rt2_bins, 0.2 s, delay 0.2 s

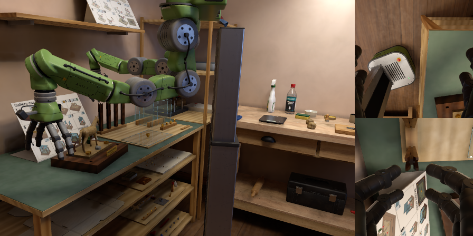R 606 -414 1051, -5 -7 -100, -92 40 2, 30, tips 18 -23 146, 18 23 147, -18 23 146, -18 -23 146. L 440 448 1046, 0 0 -100, 92 -39 0, 126, tips 18 74 147, 18 -74 147, -18 -74 147, -18 74 147. Base. Camera -18 1244 1356, 8 -97 -23, -99 -10 4

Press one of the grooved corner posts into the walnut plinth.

0 128 128 128 128 128 128 193 128 128 128 128 128 128 128 128 128 128 128 128 128 128 128 128 128 128 0 128 128 128 128 128 128 128 128 128 128 128 128 128 128 128
